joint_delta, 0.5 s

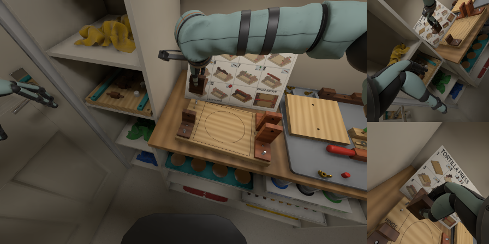R joints 111 40 -87 95 103 -103 131, 552 -38 194, 0 -1 -100, 95 -32 0, 14, tips 12 26 104, 17 53 104, 3 53 105. L joints 69 136 -50 137 144 -53 6, 330 326 263, 0 0 -100, -87 50 0, 81, tips 13 10 103, 18 -89 104, 3 -90 105. Torso joints 232. Base. Camera 145 2 499, 61 1 -79, 1 -100 0

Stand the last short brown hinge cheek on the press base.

R424461468503390553530486t502523491i500485494m501492496 L501501500501501500500500 B500500500
